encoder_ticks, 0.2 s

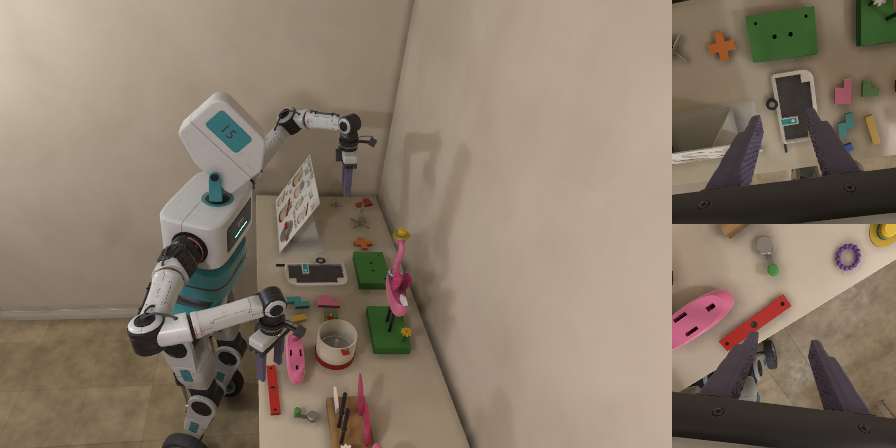R joints 118 77 -107 113 -80 97 -124, 385 -379 192, 0 0 -100, -34 -94 0, 62. L joints 151 46 -125 86 125 -104 52, 434 321 402, 6 2 -100, 34 -94 0, 52. Torso joints 399. Base. Camera 650 -1255 1343, -12 81 -57, 97 22 11
3395,2919,826,3333,1137,3150,639,62,3769,2576,621,3030,3466,870,2634,52,399,0,0,2048

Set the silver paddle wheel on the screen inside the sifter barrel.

3395,2917,826,3333,1137,3151,640,62,3744,2652,621,3054,3387,874,2656,52,398,0,0,2048
